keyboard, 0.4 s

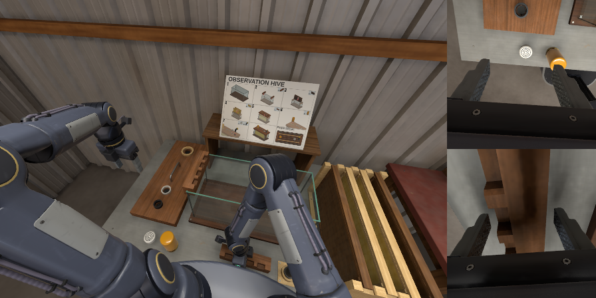R 95 857 192, 24 97 -7, 26 0 97, 76. L -346 489 400, 0 100 0, 97 0 -23, 74. Base. Camera 891, 0 71 71, 100 0 0

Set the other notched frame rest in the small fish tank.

R> x37
